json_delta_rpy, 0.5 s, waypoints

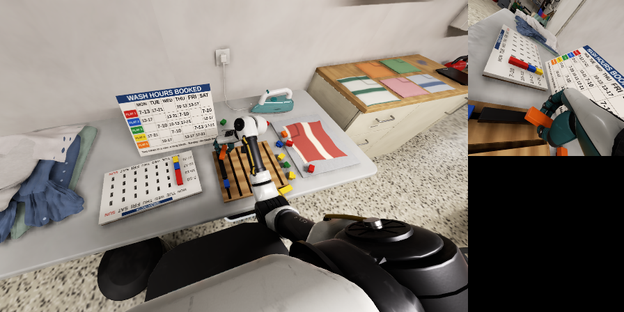R 532 -118 827, 10 10 -99, 46 88 14, 19, tips 14 30 124, 24 63 125, 6 63 125, -10 43 56, -22 41 51. Base. Head -17 52. Camera 87 -25 1419, 55 -18 -81, -30 -95 1

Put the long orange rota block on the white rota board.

{"arm": {"position": {"x": 2.4, "y": 7.3, "z": 0.3}, "rotation": {"roll": 0.2, "pitch": -0.3, "yaw": 2.1}, "grip": 0.05, "thumb": {"thumb_x": 0.7, "thumb_y": 16.0, "thumb_z": -5.0}, "index": {"index_x": -1.2, "index_y": -7.7, "index_z": -2.2}, "middle": {"middle_x": -0.8, "middle_y": -8.8, "middle_z": -3.8}, "ring": {"ring_x": -0.1, "ring_y": 0.3, "ring_z": -0.2}, "little": {"little_x": 0.4, "little_y": 0.0, "little_z": 0.0}}, "head": {"pan": 0.1, "tilt": -0.1}}
